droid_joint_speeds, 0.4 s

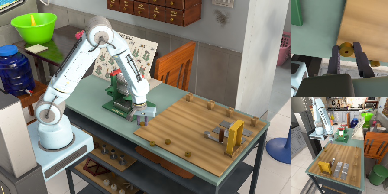R joints 47 31 13 129 -26 25 -48, 377 -228 42, 0 0 -100, 42 -91 0, 25. Torso joints 544. Base. Camera -562 -1096 955, 64 57 -52, 65 -76 -3

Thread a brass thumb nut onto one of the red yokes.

[0.47, -0.32, 0.72, -0.14, -0.23, 0.69, -1.58, 0.99, 0.000, 0.000, 0.000, 0.000]
